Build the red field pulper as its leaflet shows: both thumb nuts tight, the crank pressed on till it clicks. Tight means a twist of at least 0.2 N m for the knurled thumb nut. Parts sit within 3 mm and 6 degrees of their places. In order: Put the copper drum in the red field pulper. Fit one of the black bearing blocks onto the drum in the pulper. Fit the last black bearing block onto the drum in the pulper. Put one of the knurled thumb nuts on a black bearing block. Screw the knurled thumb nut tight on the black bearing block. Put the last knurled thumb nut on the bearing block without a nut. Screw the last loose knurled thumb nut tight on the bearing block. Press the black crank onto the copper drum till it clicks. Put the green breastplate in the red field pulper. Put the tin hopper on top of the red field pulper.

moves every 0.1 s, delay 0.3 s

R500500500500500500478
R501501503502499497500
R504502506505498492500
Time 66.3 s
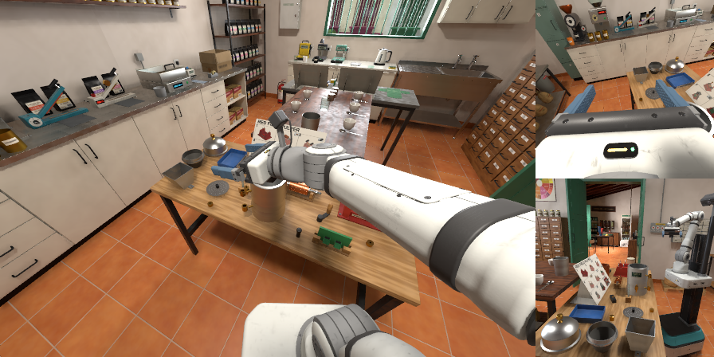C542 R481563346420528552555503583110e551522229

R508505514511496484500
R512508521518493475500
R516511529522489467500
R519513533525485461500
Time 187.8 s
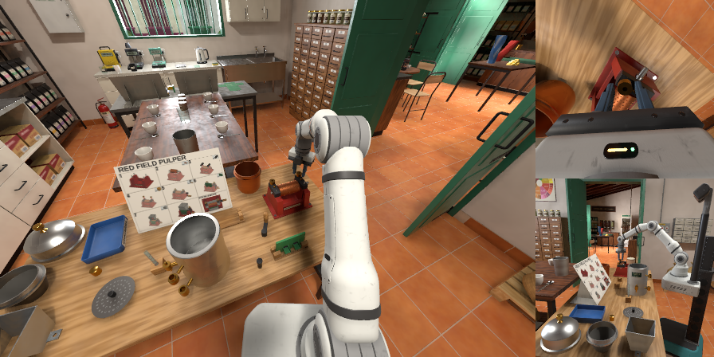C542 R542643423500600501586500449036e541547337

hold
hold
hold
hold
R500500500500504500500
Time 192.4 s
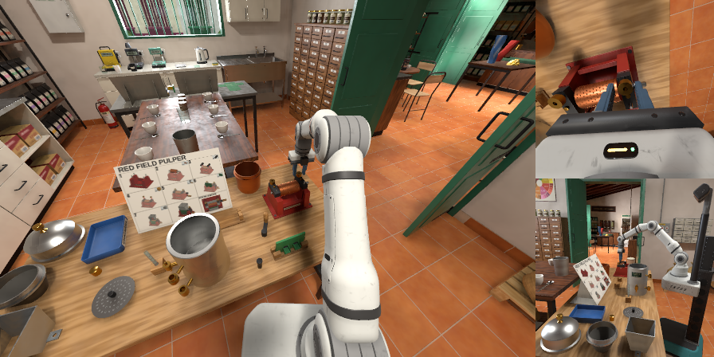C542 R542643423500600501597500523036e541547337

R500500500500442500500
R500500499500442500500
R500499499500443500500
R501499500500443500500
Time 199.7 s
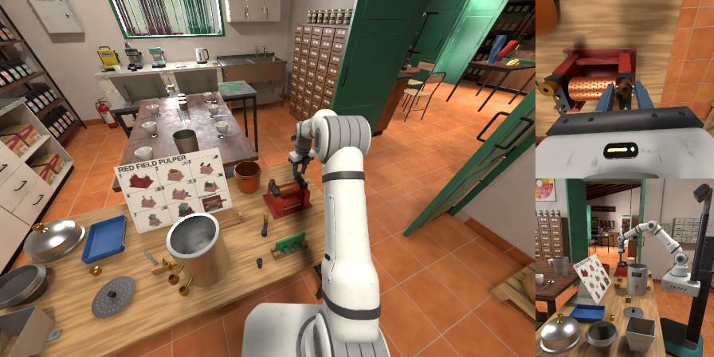C542 R542643423500600501585500552036e542547337

R500500500500442500500
R500500500500442500500
R500500500500442500500
R500500500500443500500
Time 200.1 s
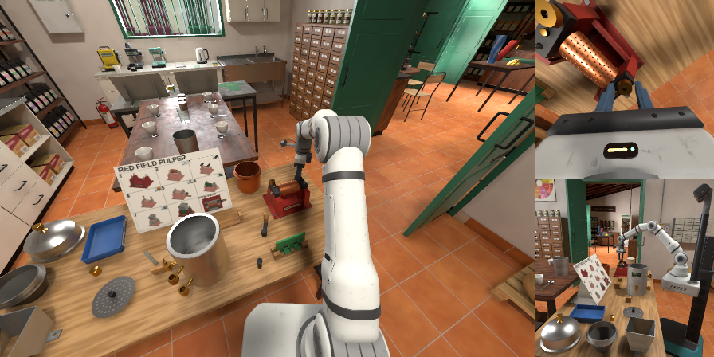C542 R542643423500600501518499598036e541547337

R500499499500443500500
R500499500500443500500
R500500500500442500500
R500500500500442500500
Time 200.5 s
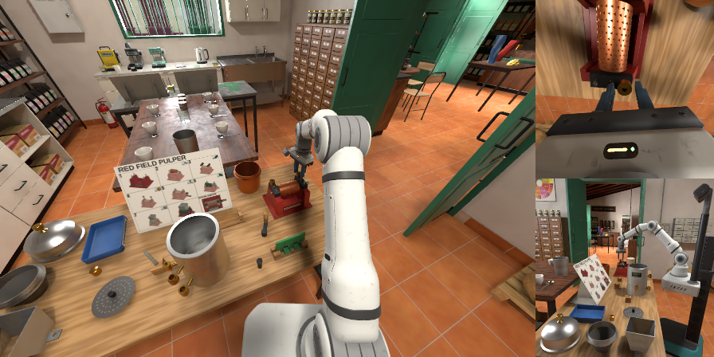C542 R542643423500600501438499579036e542547337

R500500499500442499500
R500499500500443499500
R500500500500443500500
R500500500500442500500
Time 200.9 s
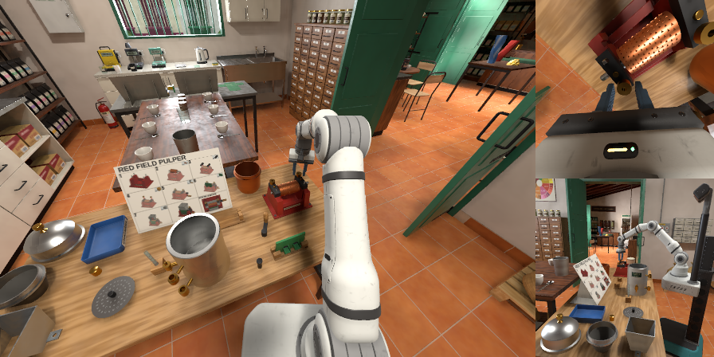C542 R542643423500600501400500506036e542547337

R501500499500442500500
R500499500500443500500
R500500500500443500500
R500500500500442500500
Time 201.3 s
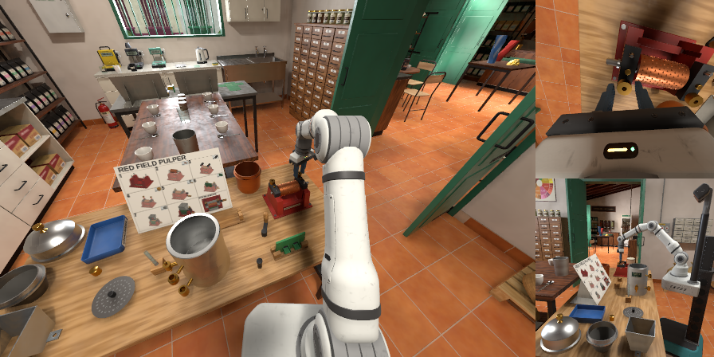C542 R542643423500600501429501429036e541547337

R500500499500442499500
R500499500500443500500
R500499500500443500500
R500500500500446500500
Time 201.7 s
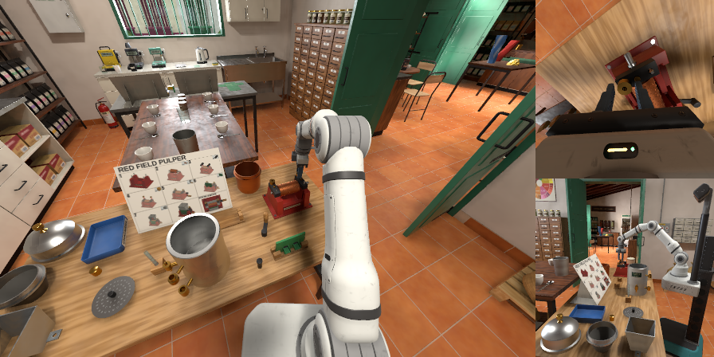C542 R542643423500600501506501400036e542547337

R500500499500466500500
R500500500500487500500
hold
hold
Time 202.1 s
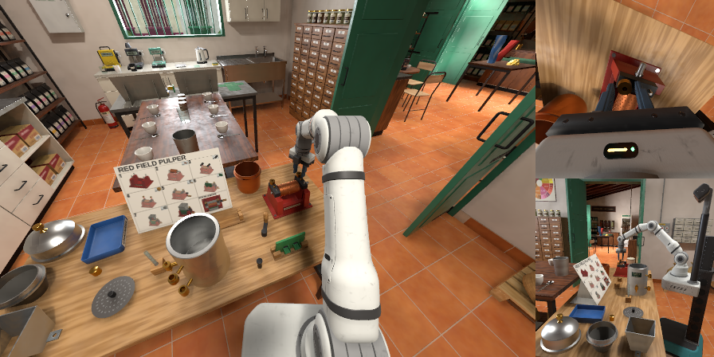C542 R542643423500600501577500437036e541547337

R500500499500501500464
hold
R500499500
hold
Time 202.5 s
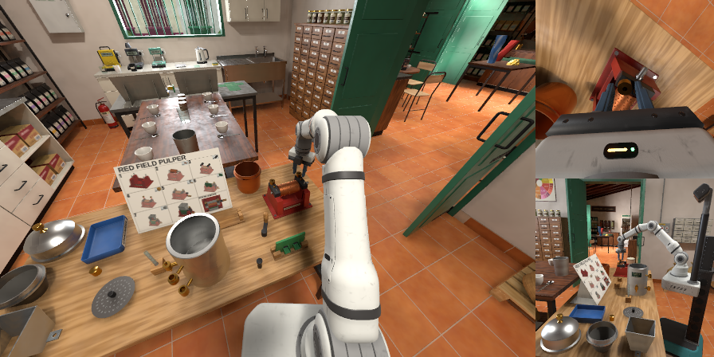C542 R542643423500600501584500446036e542548338

hold
hold
R500499500500504500500
R500499500500523500500
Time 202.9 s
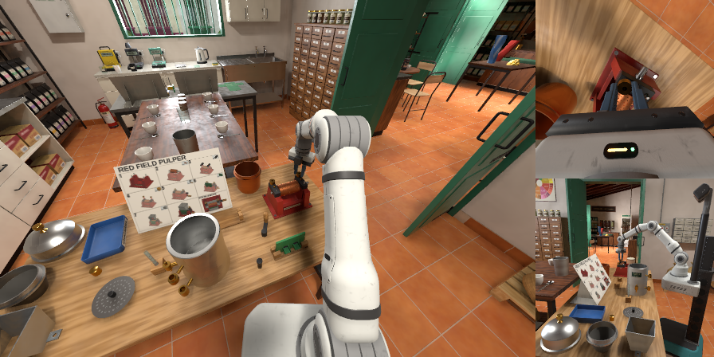C542 R542643423500600500584500446024e542547338

R500499500500544500500
R500499500500555500500
R500499500500558500500
R500499500500558500500
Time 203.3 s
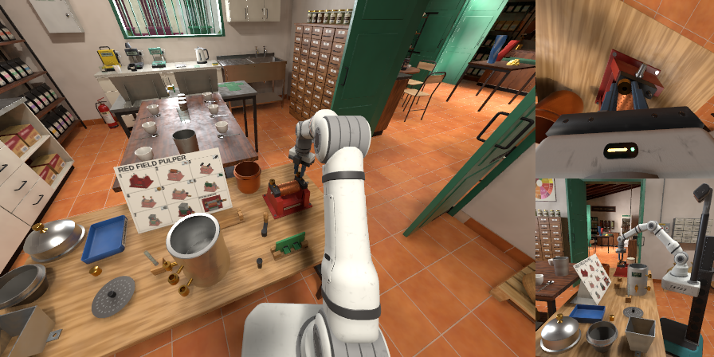C542 R542643423500600500576500435024e542547337

R500499500500557500500
R500499500500557500500
R500499499500558500500
R500499499500558500500
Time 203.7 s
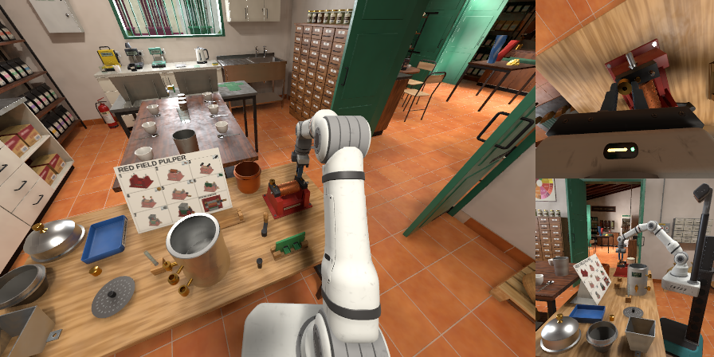C542 R542643423500600500493500400024e542548337

R500499499500558500500
R500499499500557500500
R500499499500557500500
R500499499500558500500
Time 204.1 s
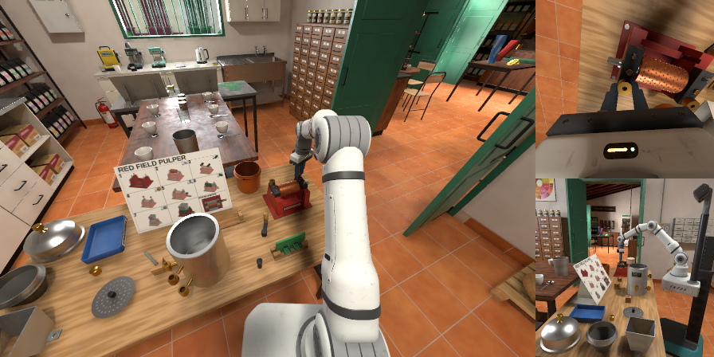C542 R542643423500600501427500431024e542547337

R500499499500558500500
R499499499500558500500
R499499499500558500500
R499499499500557500500
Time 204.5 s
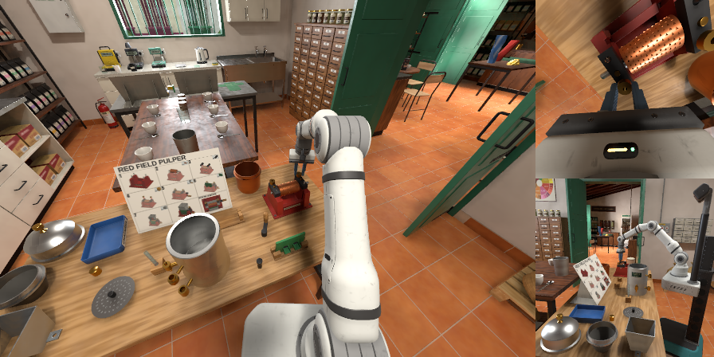C542 R542643423500600501402500519024e542547337

R499499499500557500500
R499499499500558500500
R499499499500558500500
R499499499500557500500
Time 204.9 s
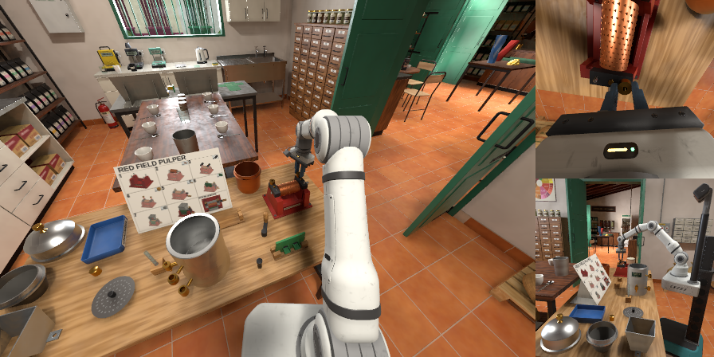C542 R542643423500600501449499586024e542547337

R499499499500557500500
R499498500500558500500
R499498500500558500500
R499498500500557500500
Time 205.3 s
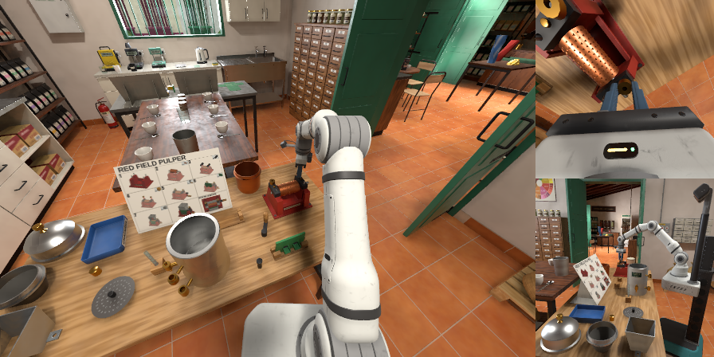C542 R542643423500600501531499595024e542547337

R499498500500554500500
R499498500500534500500
R499498500500513500500
hold
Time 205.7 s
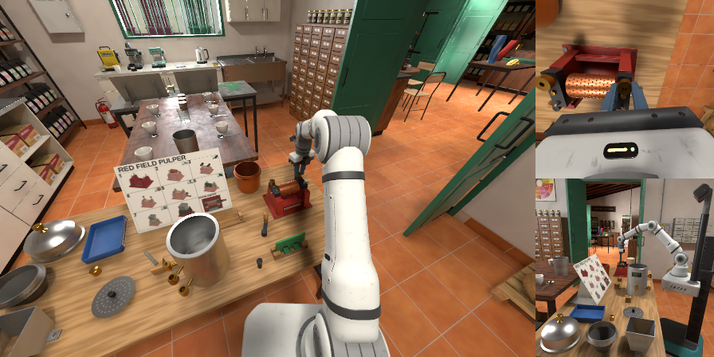C542 R542643423500600500591500541024e541547337

hold
R499498500500499500514
R499498500500499500512
hold
hold
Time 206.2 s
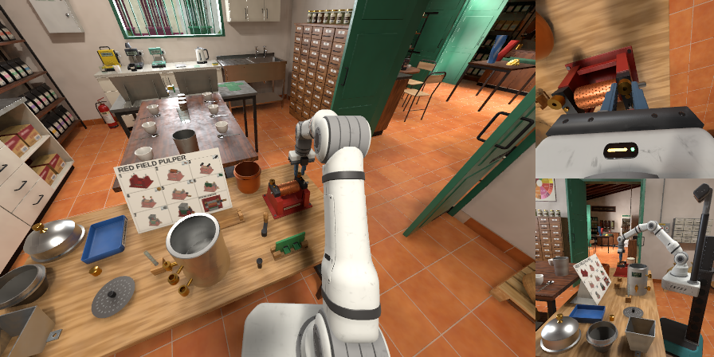C542 R542643423500600500598500521024e541547337

R500500500500496500500
R501500500500476500500
R500500500500454500500
R500500500500443500500
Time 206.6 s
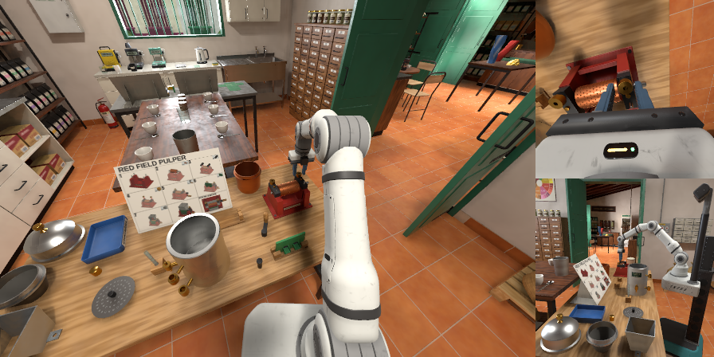C542 R542643423500600501598500522036e541547337

R500500500500441500500
R500500499500440500500
R500500499500440500500
R500500500500441500500
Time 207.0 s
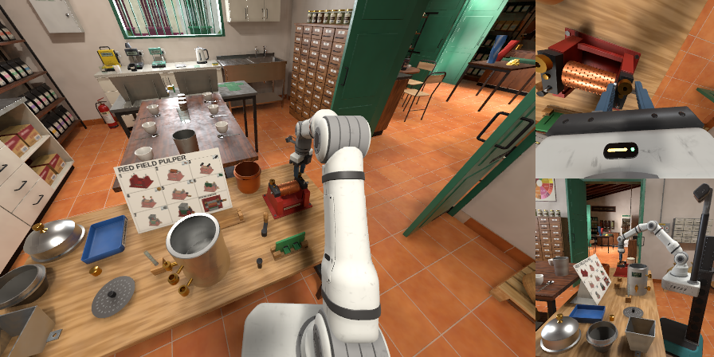C542 R542643423500600501564499577036e541547337

R500499500500441500500
R500499500500441500500
R500500500500440500500
R500500500500440500500
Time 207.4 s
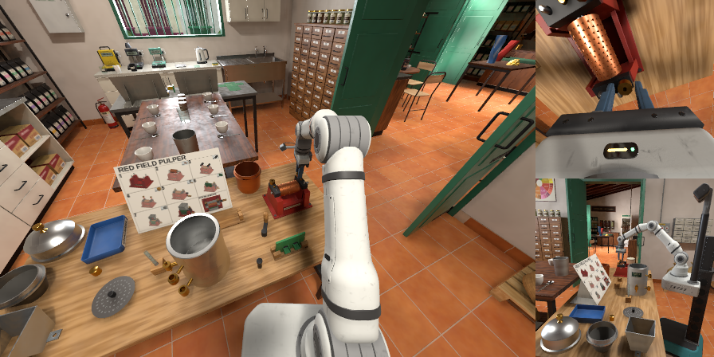C542 R542643423500600501493499600036e541547337

R500500500500441500500
R500499499500441500500
R500500500500441499500
R501500500500441499500
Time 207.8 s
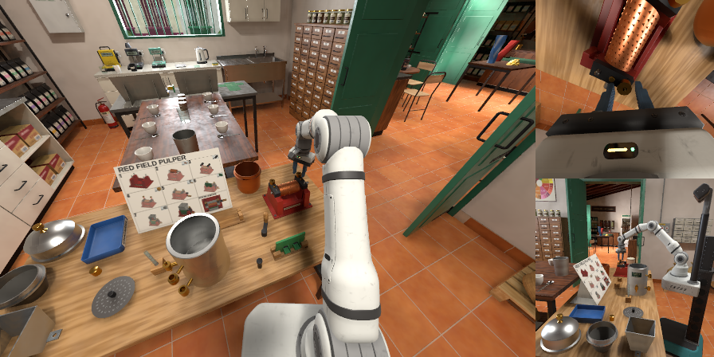C542 R542643423500600501413499549036e542547337

R500500500500440500500
R500499500500440500500
R500499500500445500500
R500500499500465500500
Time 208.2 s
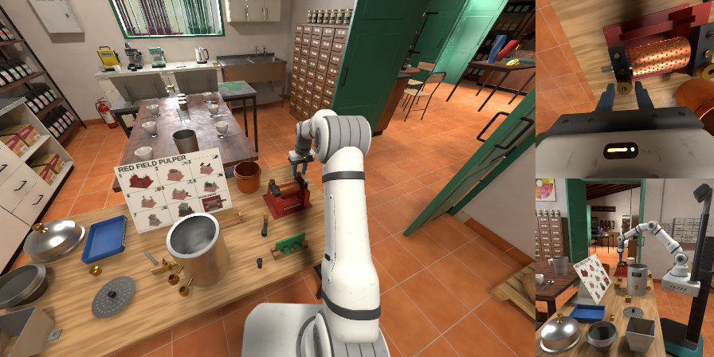C542 R542643423500600501406501465036e542547337

R500500499500487500500
hold
hold
R500500500500500499464
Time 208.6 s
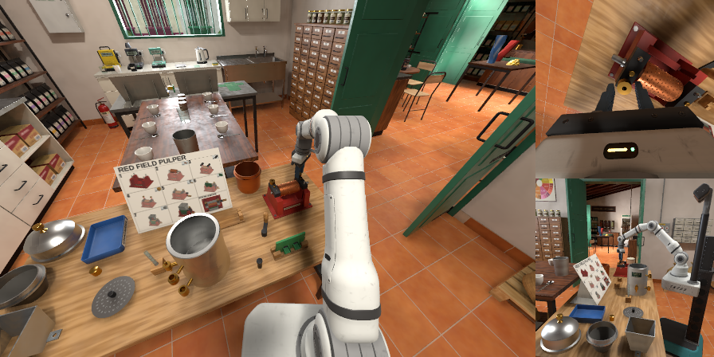C542 R542643423500600501446501416036e542547337

hold
R500500500500500500500
hold
R500500499500504500500
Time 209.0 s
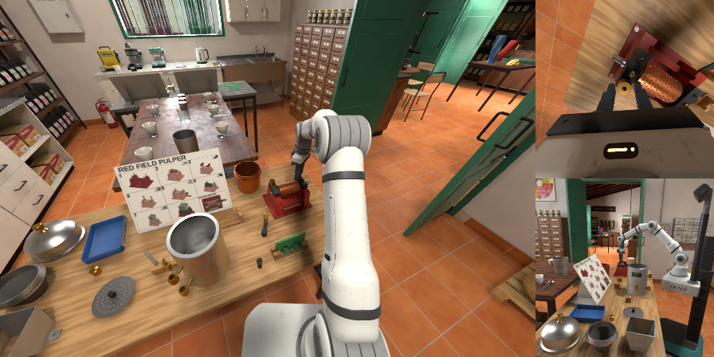C542 R542643423500600501446501416029e541547337

R500500499500522500500
R500500499500542501500
R500500499500553501500
R500499499500555500500
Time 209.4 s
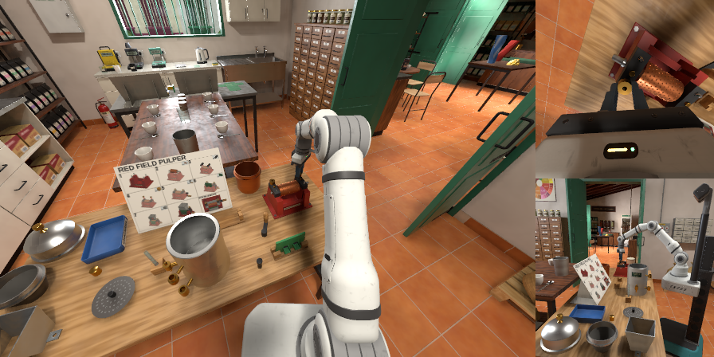C542 R542643423500600501441501419024e541547337

R500499499500555500500
R500499499500555500500
R499499499500555500500
R499499499500554501500
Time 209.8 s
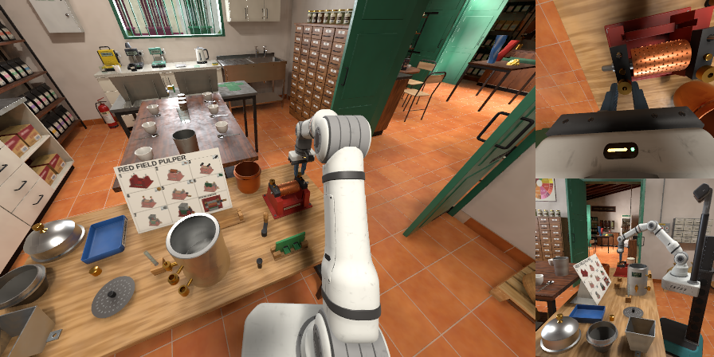C542 R542643423500600501402501482024e541547337

R499499499500554501500
R499499499500555501500
R499499499500555501500
R499499499500555500500
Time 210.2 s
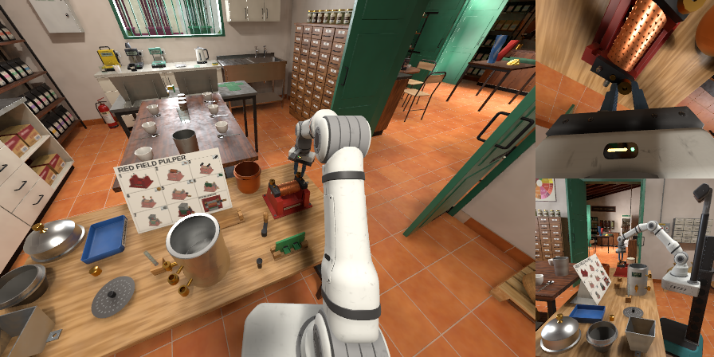C542 R542643423501600501418500558024e541547337

R499499499500555500500
R499499499500554500500
R499499499501554500500
R499499500501551500500
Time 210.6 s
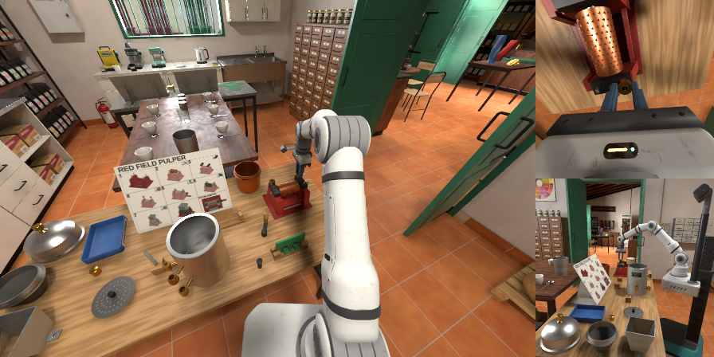C542 R542643423501600500485500599024e541548337

R499499500500533500500
R499499500500513500500
hold
hold
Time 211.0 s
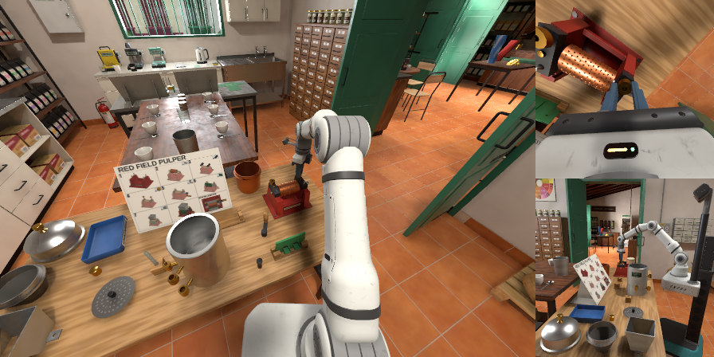C542 R542643423501600501556499583024e541547337

R500499499500501501528
hold
R500499499500501500500
hold
hold
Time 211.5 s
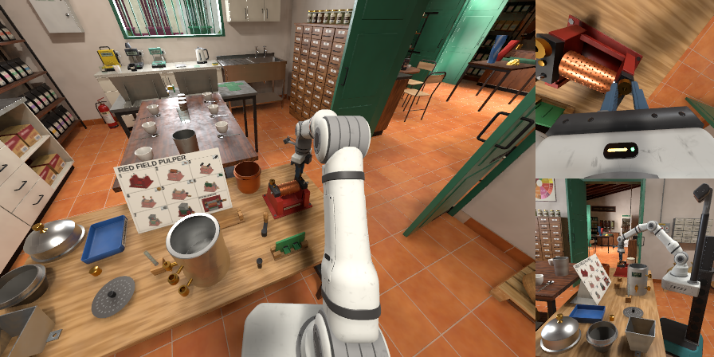C542 R542643423500600500559500581024e542548338

hold
R500499500
R500495500
R499489499501498500500
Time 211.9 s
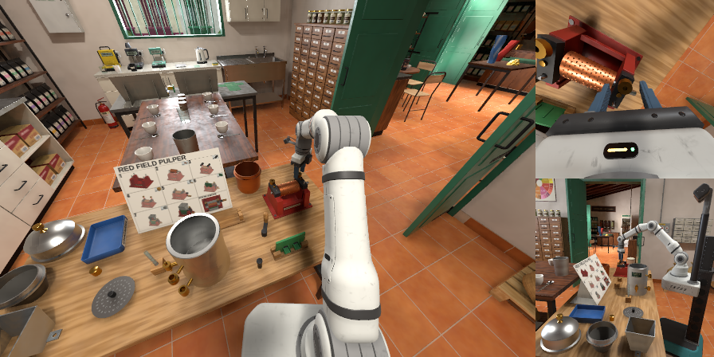C542 R542643423500600500560500580052e542547337

R498482494502493500500
R497477488502486500500
R496475479504475500500
R494476472505465499500
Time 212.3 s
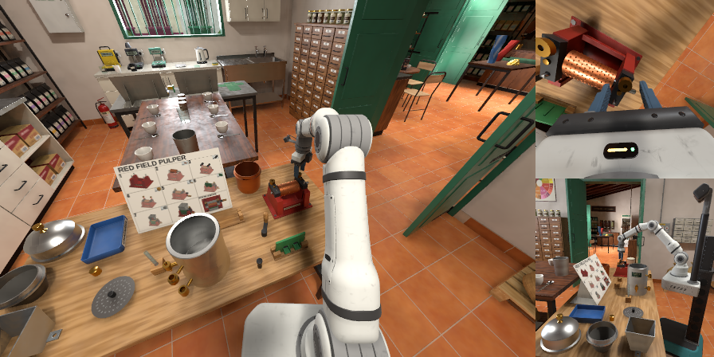C542 R542640423500600501558499581052e541547336

R493477465507457498500
R492480462508452497500
R492482460508450495500
R492482460508450493500
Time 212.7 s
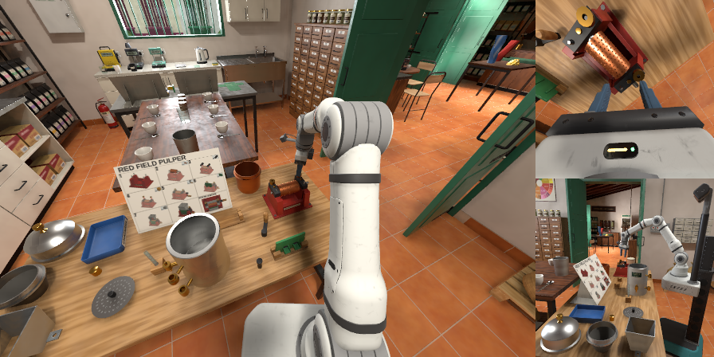C542 R540630413500600508520492598052e541536326

R491482460508451492500
R491481461508451491500
R492481461508451489500
R492483461508452488500
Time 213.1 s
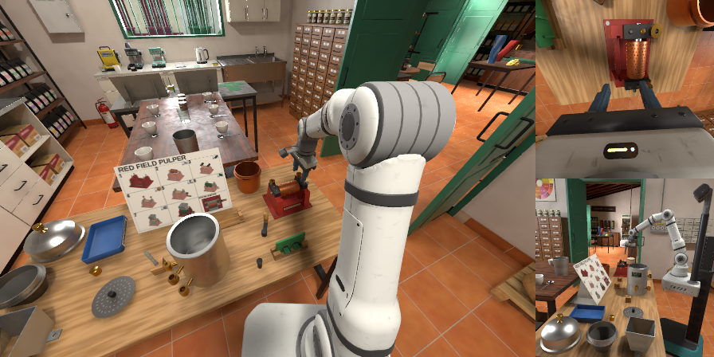C542 R536622397498598520450482585052e540524305

R490489463507452488500
R487498466506451489500
R484512472503451492500
R482524477501451495500
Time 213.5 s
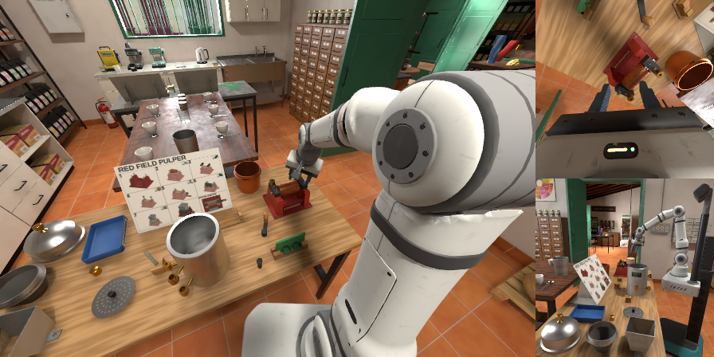C542 R532615380496595530405487528052e540517282

R480534483500453498500
R479539485499454501500
R479541486500455503500
R479541487502456504500
